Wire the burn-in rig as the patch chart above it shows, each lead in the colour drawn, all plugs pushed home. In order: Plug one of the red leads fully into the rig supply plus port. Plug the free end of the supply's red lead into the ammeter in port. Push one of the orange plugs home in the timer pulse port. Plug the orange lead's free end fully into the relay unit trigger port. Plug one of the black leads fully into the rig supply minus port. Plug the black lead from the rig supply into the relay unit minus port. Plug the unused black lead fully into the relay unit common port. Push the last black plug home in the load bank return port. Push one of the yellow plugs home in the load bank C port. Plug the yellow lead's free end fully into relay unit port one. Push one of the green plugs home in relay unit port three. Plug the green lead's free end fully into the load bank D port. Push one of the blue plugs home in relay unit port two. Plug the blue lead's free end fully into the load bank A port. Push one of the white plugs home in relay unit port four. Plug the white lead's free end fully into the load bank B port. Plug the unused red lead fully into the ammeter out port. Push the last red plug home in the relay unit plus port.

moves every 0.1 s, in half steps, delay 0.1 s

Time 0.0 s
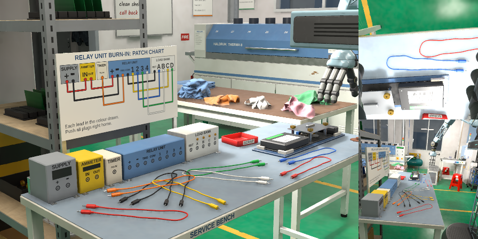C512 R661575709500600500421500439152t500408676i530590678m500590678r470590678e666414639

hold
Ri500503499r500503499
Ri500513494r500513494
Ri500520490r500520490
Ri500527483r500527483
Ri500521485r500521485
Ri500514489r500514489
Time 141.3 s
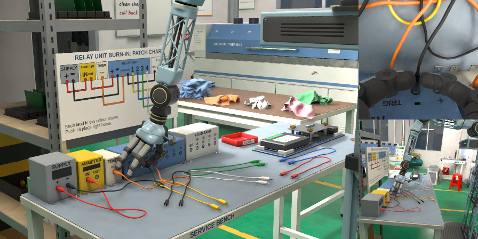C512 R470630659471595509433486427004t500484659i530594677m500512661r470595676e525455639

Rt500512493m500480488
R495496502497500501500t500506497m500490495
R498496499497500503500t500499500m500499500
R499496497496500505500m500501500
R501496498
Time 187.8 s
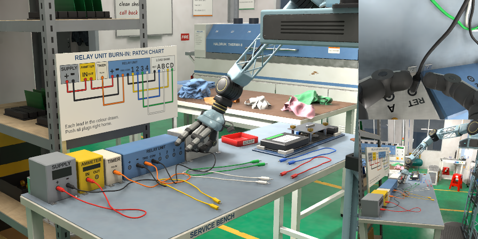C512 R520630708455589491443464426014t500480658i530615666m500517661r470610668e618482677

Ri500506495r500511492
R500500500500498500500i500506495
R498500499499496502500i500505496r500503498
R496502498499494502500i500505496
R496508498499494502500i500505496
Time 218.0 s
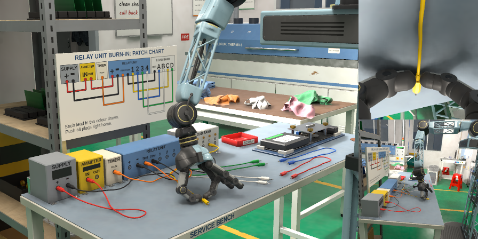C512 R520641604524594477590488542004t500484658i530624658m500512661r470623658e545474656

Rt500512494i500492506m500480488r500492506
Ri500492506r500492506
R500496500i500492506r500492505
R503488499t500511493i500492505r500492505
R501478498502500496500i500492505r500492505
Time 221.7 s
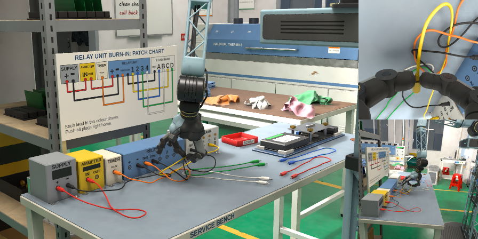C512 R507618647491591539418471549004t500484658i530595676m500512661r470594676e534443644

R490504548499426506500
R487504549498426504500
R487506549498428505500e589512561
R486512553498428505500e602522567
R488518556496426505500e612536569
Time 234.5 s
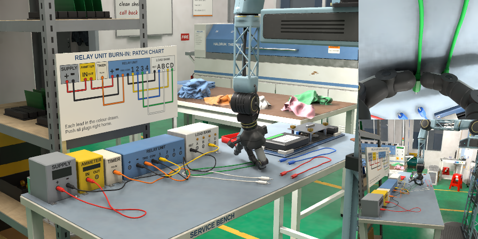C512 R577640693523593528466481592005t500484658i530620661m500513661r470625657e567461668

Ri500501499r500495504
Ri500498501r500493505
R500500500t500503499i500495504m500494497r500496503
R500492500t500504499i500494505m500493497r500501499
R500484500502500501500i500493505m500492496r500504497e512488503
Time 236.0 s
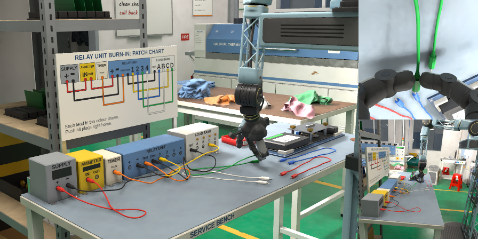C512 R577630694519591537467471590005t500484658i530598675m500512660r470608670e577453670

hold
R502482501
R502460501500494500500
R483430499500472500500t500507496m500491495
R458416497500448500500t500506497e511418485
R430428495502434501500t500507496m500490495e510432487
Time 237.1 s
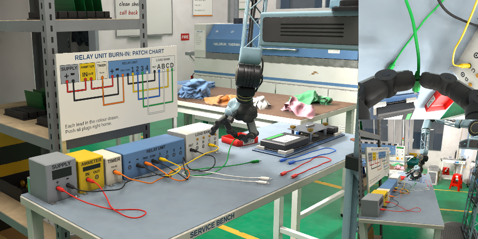C512 R555612691490591540418470548004t500484658i530595676m500512661r470608670e580436667

R417506490498426505500
R419506491498426505500
R415510489498426505500
R413514490496426505500
R409518493496426505500
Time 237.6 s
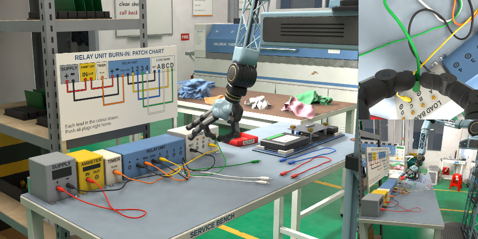C512 R534614688466591524406468490004t500484658i530595676m500512661r470608670e585439669

R407526494497428503500
R409540497497432503500
R417552501497440501500
R445556506499460502500
R469552506499478502500
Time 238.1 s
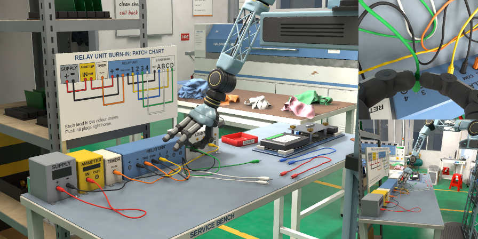C512 R511622686459591499428467439004t500484658i530595676m500512661r470608670e592457675

R489536504
R497522503499498502500
Rt500511493i500499500m500484491
Rt500508495i500498500m500489494r500499501
Rt500506497m500490494
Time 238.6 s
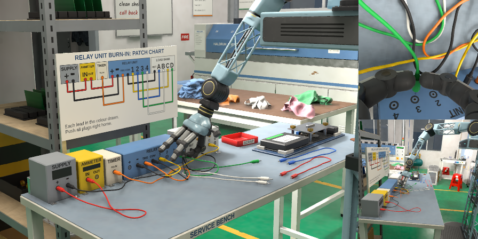C512 R507630687459591494435466432004t500484658i530595677m500512661r470608670e595469676

hold
Ri500501500
hold
hold
R496500505
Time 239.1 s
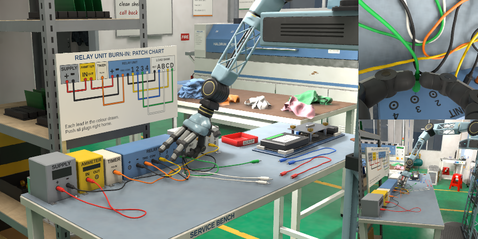C512 R507630687458591494435466432004t500484658i530594676m500511661r470607671e595469676

R491498511
R487498514
R488500512
R489502510
R490504509
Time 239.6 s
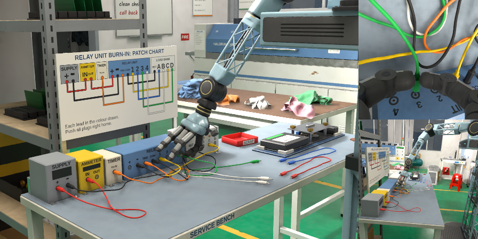C512 R505630690458591494435466432004t500484658i530594677m500511661r470607671e594471676

R490502509502502501500
R490500507
R490496507502502501500
R492496508t500507496i500501500m500488493
Rt500509495m500486492
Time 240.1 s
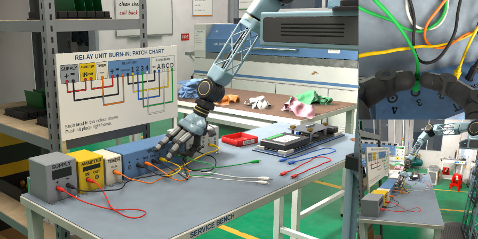C512 R503630691458591495434466433004t500484658i530594677m500511661r470607671e593472676

Rt500510495m500484491
Rt500511494m500483490
Rt500512493m500481488
Rt500513492m500480487
Rt500507496m500489494
R500498500t500500501m500499500
R500500500499498502500t500499500m500501500
R500500500498492504500t500499500
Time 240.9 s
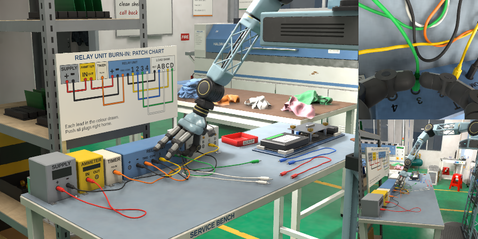C512 R502630692458591495435466432004t500484659i530595676m500511661r470607671e593472676

R503500499500488504500t500498500m500502500e531522505
R502498501500484504500m500502500
R500500500500486504500t500495500i500502499m500506500r500501499
Rt500495499i500515491m500506499r500509493
Ri500518489r500510493
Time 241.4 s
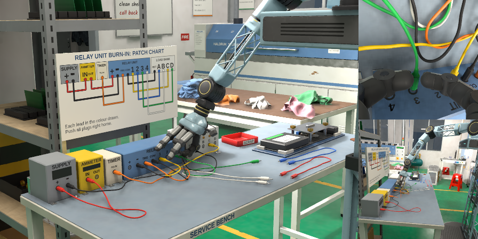C512 R502630692456589491443464426010t500481659i530595676m500514661r470607671e600477676

Rt500499499i500519488r500512491
Rt500501500i500516489r500510492
hold
R501502498499498502500t500501500i500507494r500505496
R500506496499496502500r500503497
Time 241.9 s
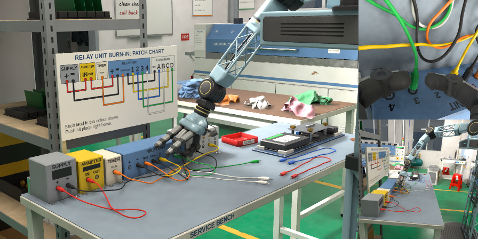C512 R502630692455589490444464426017t500478658i530621660m500519660r470621660e601477677

R500510496501494503500
R500512496501494503500
R501510498499496502500r500501499
hold
R500500500
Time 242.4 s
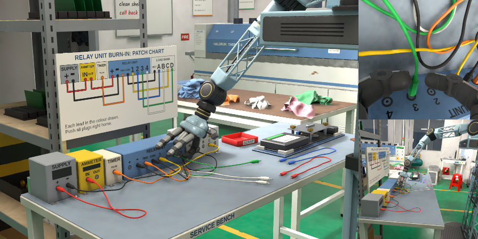C512 R502632691454588488447462424017t500479658i530624657m500519660r470624657e603482677

Rt500502500m500498500
Rt500505500m500495500
hold
Rt500505500m500495500
Rt500504500m500495500
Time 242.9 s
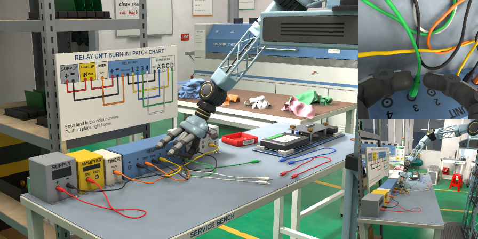C512 R502632691454588488447462424010t500482658i530624657m500515660r470624657e604482677

Rt500504500m500495500
Rt500502498m500495497
Rt500509494i500495504m500485491r500495505
Rt500515491i500493506m500476484r500493506
Rt500517489i500492506m500474482r500493506
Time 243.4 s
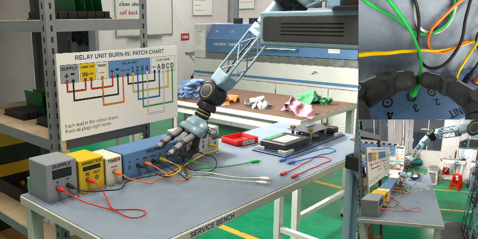C512 R502632691454588488447462424003t500485658i530623658m500511660r470624658e604482677

Ri500492506r500492506
Ri500492506m500474482r500492506
Rt500517489i500492505r500492506
Ri500492505r500492505
R497498501i500492505r500492505
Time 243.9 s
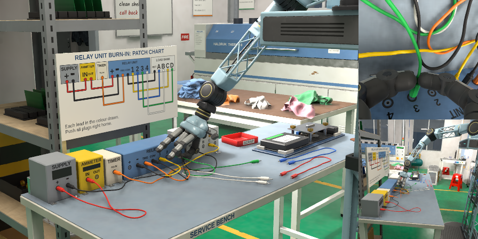C512 R502632691454588488447462424001t500485658i530611667m500510660r470612667e604482676

R497498503t500518489i500492505r500494504
R493498506i500492504r500494504
R492496509i500492504r500496502
R490496513i500494503r500499500
R488496517
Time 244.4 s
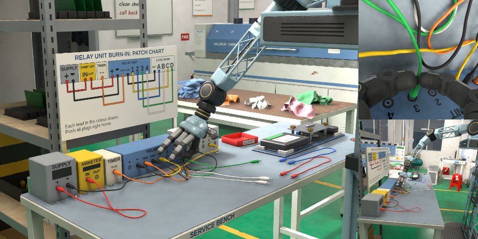C512 R502632691454588488447462424001t500486658i530599674m500510660r470601674e603483676

R486496516i500498501m500473481r500498501
R486494516
hold
hold
R495496507r500499500
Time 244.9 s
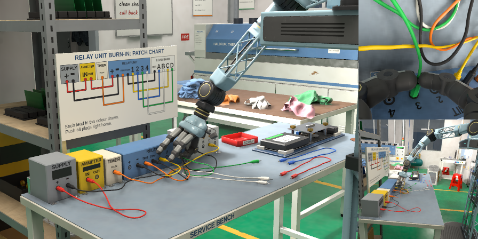C512 R501632692455588487447462424001t500486658i530595676m500510660r470599675e603483676

R496496505t500511492i500507496m500482487r500506497
R498496504t500500497i500517491m500498495r500515491
R499496502t500491500i500523487m500510499r500516490
Rt500490500i500520487m500512500r500514490
R503498499t500490501i500514489m500512502r500512491
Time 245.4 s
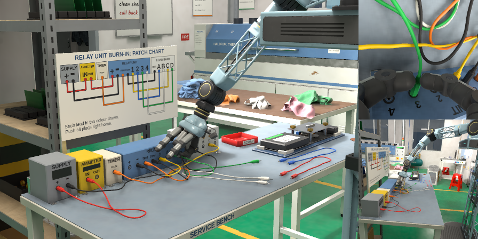C512 R501632693454588488447462424009t500482657i530614666m500515659r470613666e603483676

R508492497t500495500m500505501r500510492
R517482496500502500500t500499500
R534466491500518500500i500503497m500499500
R555456485500536500500
R567456481503550497500
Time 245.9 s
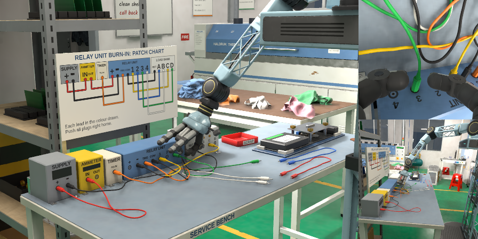C512 R506627691453588492441462428023t500476658i530622659m500522660r470624658e605477677

R571466479504558495500i500504496
R571474483503564493500e398388473
R573480488505568489500e391410465
R573486497504570486500e386434461
R571490503504572486500
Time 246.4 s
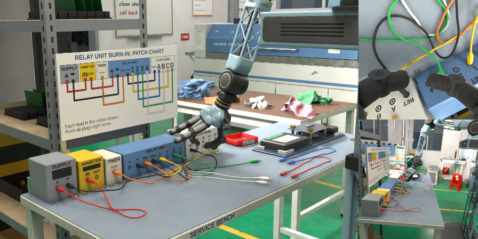C512 R525619688460590519411467468022t500476658i530622659m500522660r470624658e589449673

R567492512502572486500
R565496516500570485500
R563498521499570487500
R563500521498572486500e408488455
R564502524496572485500
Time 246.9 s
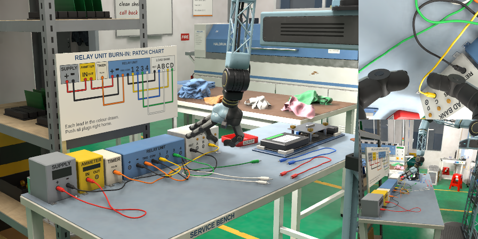C512 R543618692486593535407476527022t500476658i530622659m500522660r470624658e567440664

R562504527495572487500
R560506527494566489500
R559510526493560490500
R559516526494558493500
R566532525495558496500
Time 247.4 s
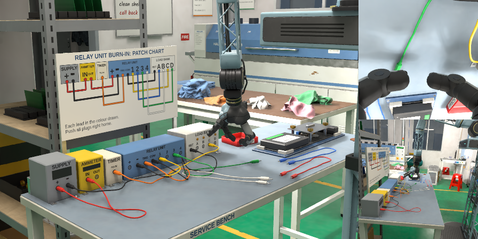C512 R560619699514594530436485575022t500476658i530622659m500522660r470624658e547441653

R568542523497554497500
R554542517499534497500
R529530508
R513516501
R505508498
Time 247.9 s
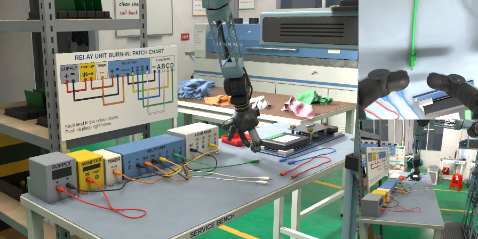C512 R573627703524594523462487592022t500476658i530622659m500522660r470624658e533456646

R498502499500500500500
hold
hold
R500502500
R498514499
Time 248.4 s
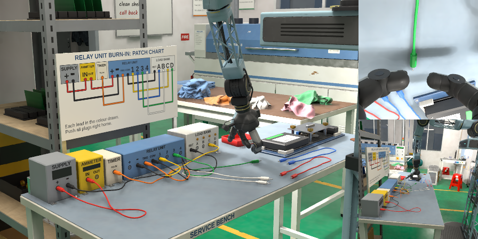C512 R573627703524594523462487592022t500476658i530622659m500522660r470624658e533457646

R498530499500502500500t500502500i500503497m500498500
R501544498t500501499i500502498m500498499
R501552498500502500500t500505498i500500499m500492497r500498501
R500546500t500502500i500503497m500498500r500501499
R500536500t500503499i500503497m500495498r500500499
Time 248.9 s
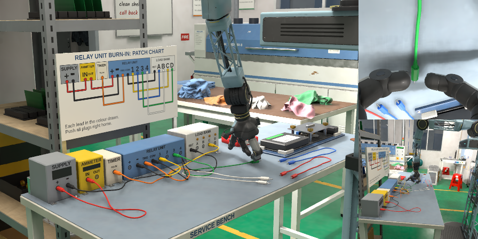C512 R573637703524594522463488592015t500479657i530619662m500517658r470621660e532465646

R500522500t500499501i500506495m500502502r500504496
R501516498t500500501i500503497r500505496
Ri500505496r500505496
Ri500504496r500505496
hold
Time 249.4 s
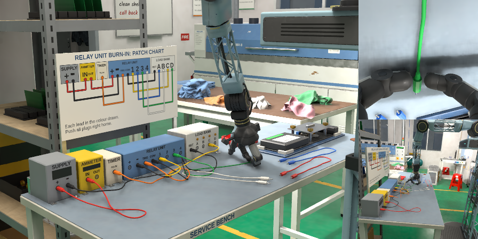C512 R573641703524594522463488592015t500480657i530621661m500518660r470624658e533470647

hold
R497504501t500499502i500505496
R495502502t500501502i500503497m500498500
Rt500504501m500495500
Ri500501499m500495500
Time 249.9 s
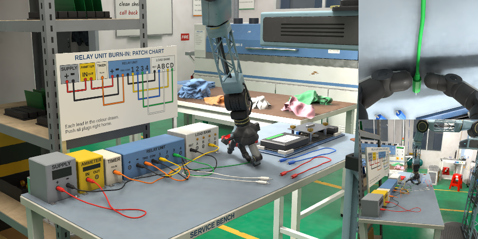C512 R573640703524594522463488592014t500480657i530624658m500517660r470625657e532470647

Rt500504501m500495500
Rt500503501m500495500
Rt500503501m500495500
Rt500500499i500499501m500496497r500499501
Rt500505497i500494505m500489493r500494505
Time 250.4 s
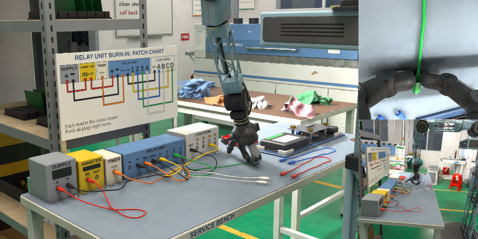C512 R572640703524594522463488592004t500484658i530625657m500512661r470625657e532470647

Rt500509494i500493506m500483489r500493506
Rt500510494i500493506m500482489r500493506
Rt500511493i500492506m500481488r500492506
R500502500i500492506r500492506
R500500500t500511494i500492506r500492506
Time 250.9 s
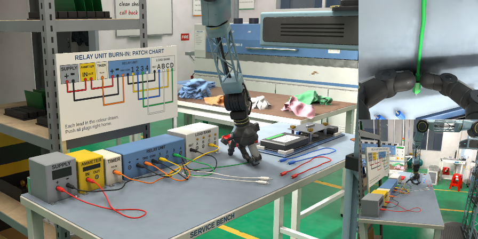C512 R572641703524594522463488592005t500484657i530615665m500512660r470615665e532470647

R500492500i500492505r500492505
R500484500502500501500i500492505r500492505
R503472499507500503500t500510494m500483490r500493504
R503466499511500505500t500507496i500493504m500489494r500493504
R504462502513500506500t500506496m500490495r500494503
